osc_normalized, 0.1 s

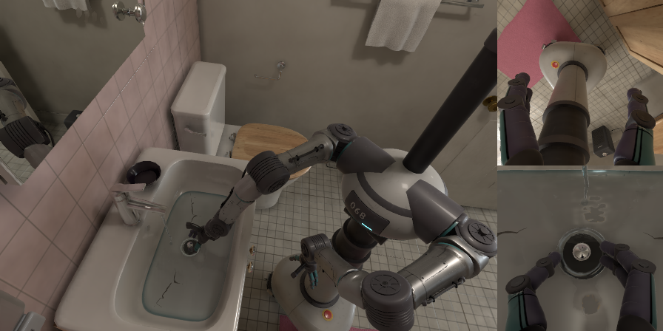R 447 -305 744, 46 -36 -81, -62 -79 0, 35, tips 0 -23 96, 8 23 96, -8 23 96. L 224 -25 754, 0 0 -100, 0 -100 0, 83, tips 0 50 96, 8 -49 97, -8 -49 97. Camera 584 99 1610, -42 -49 -76, -80 60 6

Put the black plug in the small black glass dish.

[0.011, -0.007, -0.028, 0.000, 0.000, 0.000, 0.15, 0.000, 0.000, 0.000, 0.000, 0.000, 0.000, 0.000, 0.000, 0.000, 0.000, 0.000, 0.000, 0.000, 0.000, 0.000, -1.00, 0.000, 0.000, 0.000, 0.000, 0.000, 0.000, 0.000, 0.000, 0.000]
